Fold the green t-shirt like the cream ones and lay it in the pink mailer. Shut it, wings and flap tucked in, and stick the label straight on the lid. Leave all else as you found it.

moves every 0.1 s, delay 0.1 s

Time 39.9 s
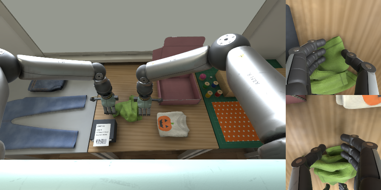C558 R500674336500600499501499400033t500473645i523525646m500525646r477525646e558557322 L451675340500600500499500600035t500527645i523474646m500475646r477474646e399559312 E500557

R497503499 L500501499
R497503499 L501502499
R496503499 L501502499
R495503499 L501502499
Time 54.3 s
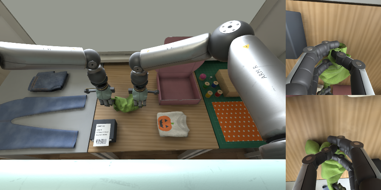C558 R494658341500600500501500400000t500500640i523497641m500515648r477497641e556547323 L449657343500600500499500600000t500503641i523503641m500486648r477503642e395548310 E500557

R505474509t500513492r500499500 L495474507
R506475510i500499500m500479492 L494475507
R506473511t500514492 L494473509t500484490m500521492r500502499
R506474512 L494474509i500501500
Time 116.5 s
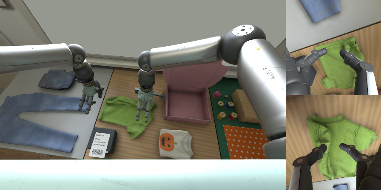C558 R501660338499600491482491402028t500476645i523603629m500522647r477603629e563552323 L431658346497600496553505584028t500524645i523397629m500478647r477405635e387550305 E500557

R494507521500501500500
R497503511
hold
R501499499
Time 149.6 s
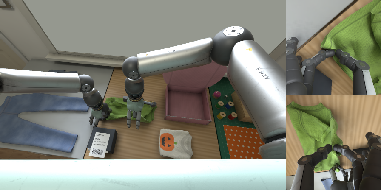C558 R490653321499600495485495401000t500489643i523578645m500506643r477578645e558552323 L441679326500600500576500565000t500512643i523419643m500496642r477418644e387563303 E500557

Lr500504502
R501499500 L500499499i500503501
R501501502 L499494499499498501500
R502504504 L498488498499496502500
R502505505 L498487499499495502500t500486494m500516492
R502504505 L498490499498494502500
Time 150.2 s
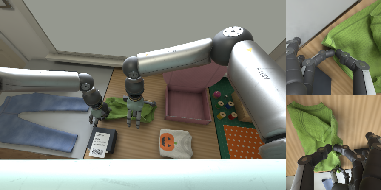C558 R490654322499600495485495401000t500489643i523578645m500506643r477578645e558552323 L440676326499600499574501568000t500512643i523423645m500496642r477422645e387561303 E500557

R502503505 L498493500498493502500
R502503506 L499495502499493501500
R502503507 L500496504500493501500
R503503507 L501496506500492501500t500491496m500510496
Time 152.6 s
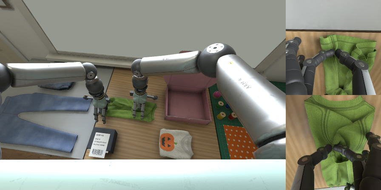C558 R494674343499600495485495401000t500489643i523578645m500506643r477578645e553563321 L440676338499600494520506598000t500512645i523423645m500496644r477422646e392564306 E500557

hold
Rt500511495m500485493 Lr500500499
R501499501t500508497m500489496 L501499500t500489495i500493497m500512494r500493496
R501499502t500507497m500490496 L501499501t500496499i500483491m500501500r500483490
R501499502t500505498i500506497m500494498r500507497 L501499502t500501500i500481489m500493502r500477486
R501499501t500499500i500516491m500502501r500513493 L501498502t500502500i500485490m500492503r500484489
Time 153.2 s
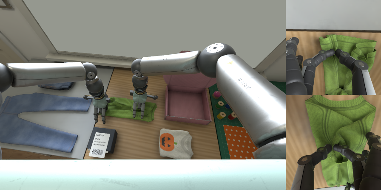C558 R494674343499600495485495401000t500488643i523578645m500506644r477578645e553563321 L440676338499600494520506598000t500512645i523415642m500495644r477416642e392564306 E500557

R501499501t500495502i500519489m500509503r500518489 L501498502t500506500i500491492m500489502r500490492
R501499502i500516489 L501499502t500502500i500494495m500496501
R502499502t500493501i500511491m500510502r500510493 L502499501t500504500m500495500
R502499502t500498500i500504496m500503500r500507495 L502499501t500502500m500498500
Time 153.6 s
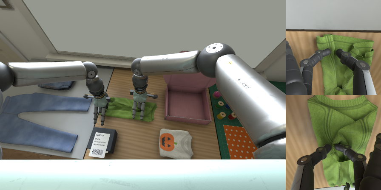C558 R494674344499600495485495401010t500485645i523597634m500513646r477594636e552563321 L440676340499600494520506598012t500515645i523401632m500486647r477399630e393564307 E500557

Rt500496500i500507494m500504500r500505496 L501499502t500505500i500498498m500495500
R501498501t500498500m500501500r500504497 L501498502t500502500m500499500
R501493503t500495500i500504496m500505500 L501492501t500505500m500496500
R501488504t500495500 L501486501i500498498
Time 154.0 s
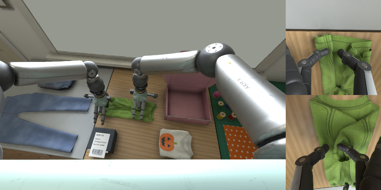C558 R494674345499600495485495401019t500481645i523601631m500518646r477601630e552563321 L441676341499600494520506598018t500519645i523399631m500482646r477398629e393564307 E500557

R502485503 L501483502i500497497m500497500
R502484502i500501499m500502500 L501482502
R502483501 L499483502t500502500m500498500
R503484499 L497484501
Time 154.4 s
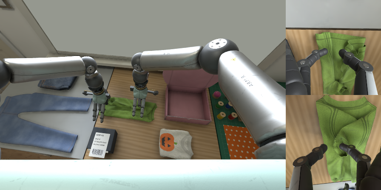C558 R495668347499600495485495401027t500477645i523602629m500521646r477603629e553559322 L441670342499600494520506598025t500522645i523400631m500479647r477398629e392560307 E500557

R508485498 L491485502
R512486497 L487486502
R514487495 L484487502
R515488494 L483490502
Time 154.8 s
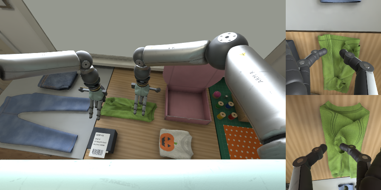C558 R497662347499600495485495401028t500476645i523603629m500522646r477603629e558555323 L437663343499600494520506598027t500523645i523400631m500478647r477398629e389557305 E500557

R516491493e515491500 L482493502
R515493493 L483494502
R509496496 L490496501
R503498498
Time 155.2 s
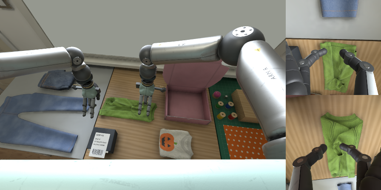C558 R504658345499600495485495401028t500476645i523603629m500522646r477603629e565552323 L429660344499600494520506598028t500523645i523400631m500478647r477398629e385555302 E500557

hold
hold
R494501493500503500500t500502500m500499500
R486504486499506500500t500505500m500495500
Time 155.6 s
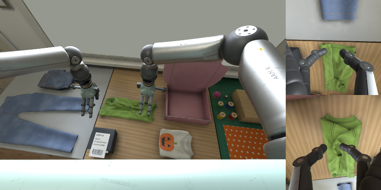C558 R504658345499600495485495401028t500476645i523603629m500522646r477603629e566551323 L428660344499600494520506598028t500523645i523400631m500478647r477398629e384554302 E500557

R482507483499508501500t500505500
R482510483499510501500t500505500m500495500
R484514483499511500500t500505500m500495500
R485516485499511500500t500501500m500499500
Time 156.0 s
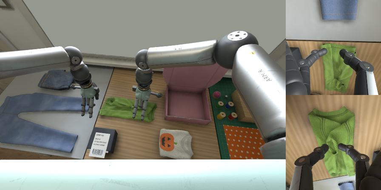C558 R497661338498600494474493404019t500481645i523603629m500517646r477603629e562556323 L428660344499600494520506598028t500523645i523400631m500478647r477398629e384554302 E500557

R487518487499508501500t500505498i500498502m500492497r500499501
R491518490500505501500t500501500i500500501m500499500r500500499
R494519493500502500500t500503499m500497499r500499500
R496518496t500507498i500496503m500491497r500498502
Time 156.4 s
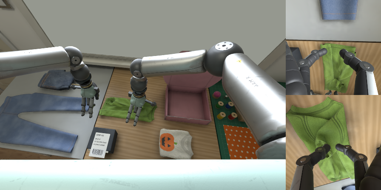C558 R491669333497600493462492408010t500484644i523602629m500512645r477602630e557563321 L428660344499600494520506598028t500523645i523400631m500478647r477398629e384554302 E500557

R497511501t500512495i500494505m500483492r500496503
R499503508t500499501i500502498m500503502r500504496
R500500512
R500500513i500508493
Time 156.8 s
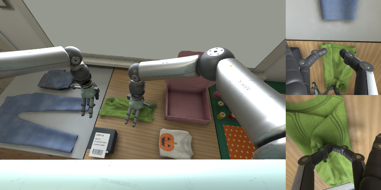C558 R489674333497600492462492408000t500490642i523596635m500504642r477597634e554566321 L428660344499600494520506598028t500523645i523400631m500478647r477398629e384554302 E500557

R499500515
R499500516i500504496
R499501516
R499501516
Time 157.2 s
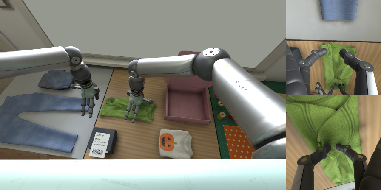C558 R489674341497600492462492408009t500486645i523601631m500513647r477602629e550566320 L428660344499600494520506598028t500523645i523400631m500478647r477398629e384554302 E500557

R499501515i500504496
R499501514i500504496
R499500512
R501498510t500498500m500502500
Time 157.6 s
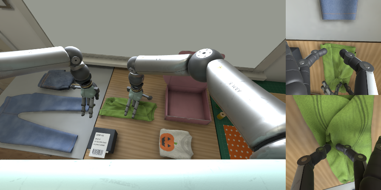C558 R488675348497600492462492408009t500486645i523600632m500513647r477603629e545567320 L428660344499600494520506598028t500523645i523400631m500478647r477398629e384554302 E500557

R504488507t500495500m500505500
R509476504t500498500m500502500
R513472500501498500500t500496500m500504500
R516475495500496500500t500494500m500506500e520481505
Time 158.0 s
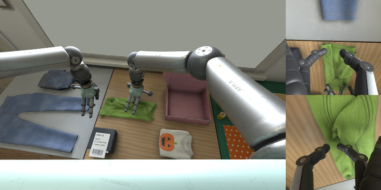C558 R489671352497600493462492408015t500483645i523600632m500516647r477603629e546564320 L428660344499600494520506598028t500523645i523400631m500478647r477398629e385554302 E500557

R520477491500495500500t500493500m500507500e523482505
R525478488501494500500e531481503
R530479483501494500500e537484501
R536479478500493500500e541484499
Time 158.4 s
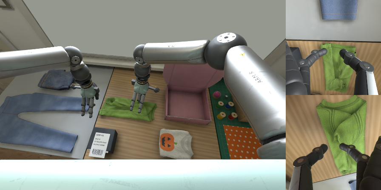C558 R497660349498600494469493405027t500477645i523600632m500522647r477603629e558555323 L428660344499600494520506598028t500523645i523400631m500478647r477398629e384554302 E500557

R540480474500492500500
R542480472500492500500
R541480472501493499500
R539480473501494499500
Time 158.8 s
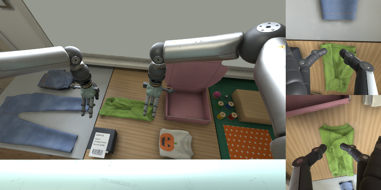C558 R514652339498600495479494402030t500476645i523600632m500523647r477603629e578548321 L428660344499600494520506598028t500523645i523400631m500478647r477398629e384554302 E500557

R536481474500496500500
R534482475
R532484477
R530485477e529489483
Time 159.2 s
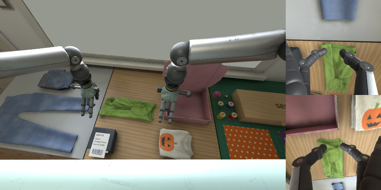C558 R528644329499600496486496401030t500476645i523600632m500523647r477603629e596542314 L428660344499600494520506598028t500523645i523400631m500478647r477398629e384554302 E500557

R527486478
R525487479
R523489480e520485484
R521490482e516483485
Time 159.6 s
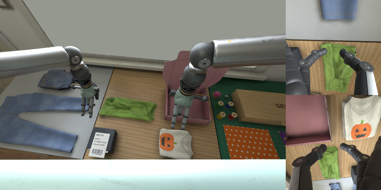C558 R542638319499600496485496401030t500476645i523600632m500523647r477603629e609538306 L428660344499600494520506598028t500523645i523400631m500478647r477398629e384554302 E500557

R512494489e510491491
R504498495
hold
hold
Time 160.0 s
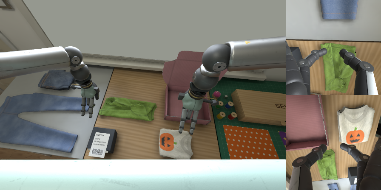C558 R547635314499600496485495401030t500476645i523600632m500523647r477603629e614534302 L428660345499600494520506598028t500523645i523400631m500478647r477398629e384555303 E500557

hold
hold
hold
hold
hold
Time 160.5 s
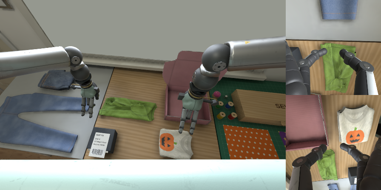C558 R547635314499600495485495401030t500476645i523600632m500523647r477603629e614534302 L428660344499600494520506598028t500523645i523400631m500478647r477398629e384555302 E500557

R494501502499504500500t500503500i500503497m500496500
R488503505499508500500t500504499i500502498m500493498r500499501
R485503506500510500500t500501500i500503497m500499500r500500501
R485503506500510501500t500501500m500498500
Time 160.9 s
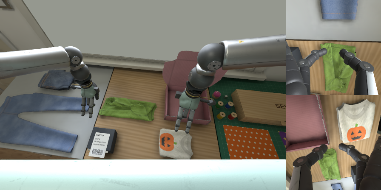C558 R544636316499600494478494403023t500478644i523599633m500519646r477602629e611535304 L428660345499600494520506598028t500523645i523400631m500478647r477398629e384554302 E500557

R486503506500510501500t500506498i500502498m500491497r500496503
R487503506499510500500t500501500i500504496m500500501r500499500
R486503507499511500500i500502498m500502501r500503497
R485504507500512501500r500504496
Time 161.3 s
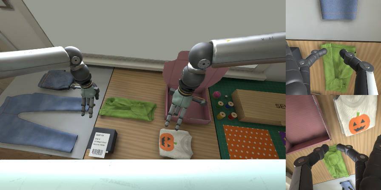C558 R538638319498600494463493407018t500480644i523598633m500516646r477598633e606536308 L428660344499600494520506598028t500523645i523400631m500478647r477398629e384554302 E500557

R486505507500512501500t500499501
R486504507500512501500i500502498m500501500r500504496
R486504507499512501500r500504496
R486506507499513500500r500504496
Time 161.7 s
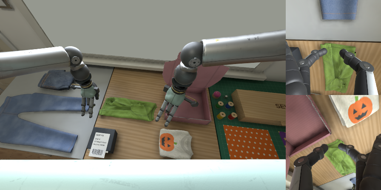C558 R531640323495600494447492416022t500479645i523596635m500519647r477598633e601539311 L428660344499600494520506598028t500523645i523400631m500478647r477398629e384554302 E500557

R487506507500514500500i500504496e488505507
R487506507500514501500e488505506 Le502498502
R487506507499514501500
R488507506499515501500r500504496
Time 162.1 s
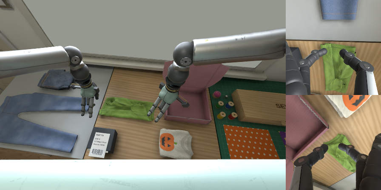C558 R525643326493600494430491429023t500479645i523595635m500519647r477598634e596541314 L428660344499600494520506598028t500523645i523400631m500478647r477398629e384554302 E500557

R490508506500516501500
R490507506500516501500
R491507506500515501500
R491507506500515501500r500504496
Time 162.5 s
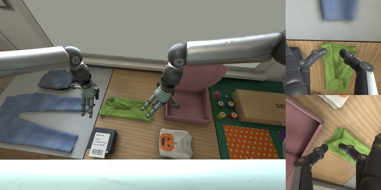C558 R520646329491599494416489447023t500479645i523595635m500519647r477597634e593545316 L428660344499600494520506598028t500523645i523400631m500478647r477398629e384554302 E500557

R491507506500516500500
R491507506500516500500
R492507505500515501500
R493507505500515501500r500504497
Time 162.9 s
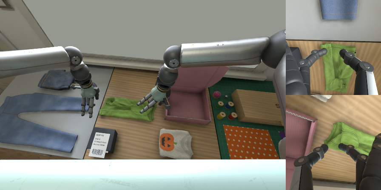C558 R516650332490599496406489469023t500479645i523595635m500519647r477597634e590549317 L428660344499600494520506598028t500523645i523400631m500478647r477398629e384554302 E500557

R494508504500515501500e494506502
R495508504501514501500
R496509503501514501500r500504496
R496510502500514501500
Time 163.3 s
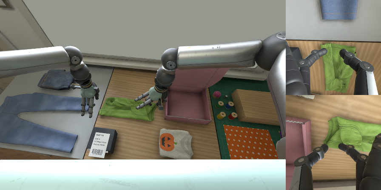C558 R513653335488599499401488490023t500479645i523595635m500519647r477599632e588552318 L428660344499600494520506598028t500523645i523400631m500478647r477398629e384554302 E500557

R498511501500513500500r500504497
R499511501500512500500r500502498
R499513500500510501500r500503497
R500515500500507501500
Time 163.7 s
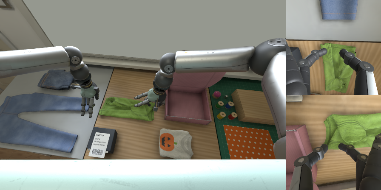C558 R512658335487599501401487510023t500479645i523595635m500519647r477601631e587557317 L428660344499600494520506598028t500523645i523400631m500478647r477398629e384554302 E500557

R502520498500504500500
R503525499
R503527499
R503527499
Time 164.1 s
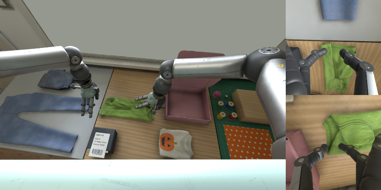C558 R512668336487599501402487515023t500479645i523595635m500519647r477602629e586563317 L428660344499600494520506598028t500523645i523400631m500478647r477398629e384554302 E500557

R502526498e495513498
R501523498e493511499
R501512499
hold
